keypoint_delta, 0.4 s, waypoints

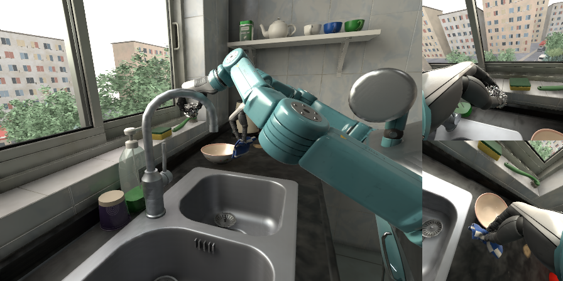R 111 224 793, 15 98 -16, -68 22 70, 1, tips 13 36 126, 20 51 126, 4 52 126. L -73 92 721, -24 77 58, 97 18 17, 17, tips 15 -25 125, 21 -57 125, 4 -58 126. Camera 349, -1 28 96, 100 2 0

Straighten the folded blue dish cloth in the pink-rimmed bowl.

R480540510497501503503499497t503522492i500487494m501494497 L500500500484498498515504503t500496499i500502499m500502498
